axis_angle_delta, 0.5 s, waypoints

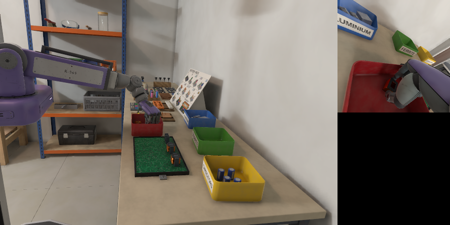R 610 56 30, 0 0 -100, 69 -73 0, 11, tips 15 25 122, 15 69 123, 7 32 70, -8 29 65, -17 31 57. Base. Camera 372 -958 417, 28 92 -28, 96 -28 6

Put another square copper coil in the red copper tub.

position: 1.4 -2.5 5.0; rotation: 0.74 0.48 0.47 0.2; gripper: 2.2; thumb: 0.0 -0.7 0.0; index: 0.0 0.8 0.0; middle: 0.0 0.2 1.2; ring: -0.1 0.1 0.7; little: -0.1 0.0 0.8
base: 0.0 0.0 0.0
